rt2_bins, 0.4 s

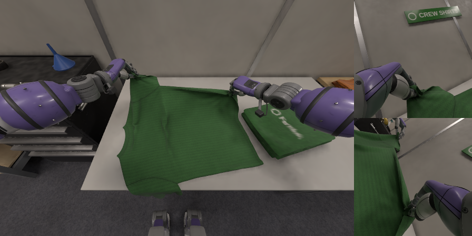R 589 -273 962, 58 0 -82, 58 70 41, 0, tips 14 38 124, 21 50 126, 3 49 125, -12 47 122. L 620 195 1037, 56 -42 -71, -76 8 -64, 0, tips 13 -42 125, 23 -50 126, 8 -53 127, -13 -47 121. Base. Head 0 54. Camera 136 0 1358, 59 0 -81, 0 -100 0

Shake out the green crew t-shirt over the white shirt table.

0 133 129 126 128 126 128 255 128 128 128 128 128 128 128 128 128 128 128 128 135 129 126 129 127 129 255 128 128 128 128 128 128 128 128 128 128 128 128 128 128 128 128 128
